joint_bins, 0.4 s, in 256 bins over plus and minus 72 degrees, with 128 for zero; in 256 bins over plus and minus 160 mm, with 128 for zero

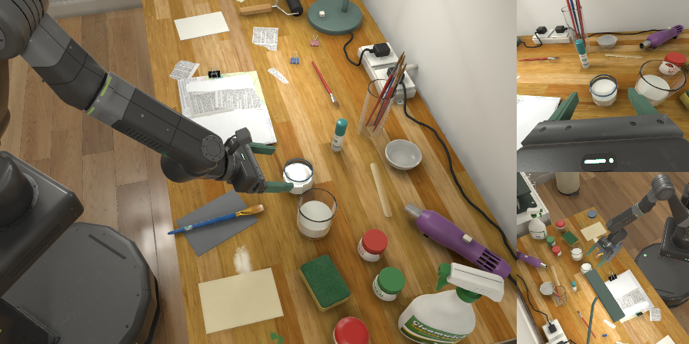R joints 65 43 88 103 23 61, 418 -523 85, 67 -52 -53, -61 -79 0, 93. Torso joints 356. Camera -77 -783 871, 48 30 -82, 53 -85 0

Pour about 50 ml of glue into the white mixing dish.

128 130 127 129 128 127 216 128
